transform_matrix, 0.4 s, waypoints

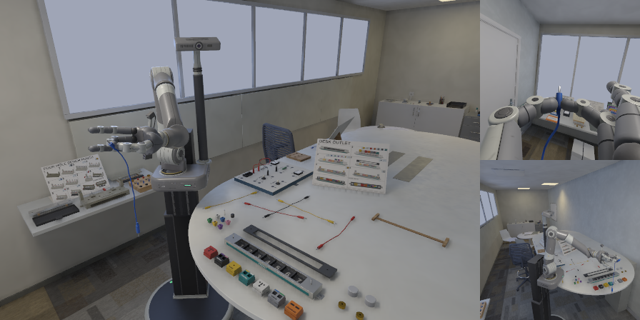R 669 -25 540, 85 -51 16, -52 -85 8, 4, tips 0 -16 158, 30 94 176, 0 11 161, -30 93 176. Base. Camera 1523 349 798, -94 1 -35, 2 100 -2
matrix: -0.095 -0.522 0.848 0.669 0.151 -0.849 -0.506 -0.025 0.984 0.080 0.159 0.540; gripper: 0.004; thumb: 0.000 -0.016 0.158; index: 0.030 0.094 0.176; middle: 0.000 0.011 0.161; ring: -0.030 0.093 0.176
base: 0.000 0.000 0.000

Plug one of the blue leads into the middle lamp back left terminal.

matrix: -0.094 -0.523 0.847 0.669 0.151 -0.848 -0.507 -0.024 0.984 0.080 0.159 0.540; gripper: 0.000; thumb: 0.000 -0.008 0.154; middle: 0.000 -0.002 0.153; ring: -0.030 0.094 0.176
base: -0.008 0.000 -0.108
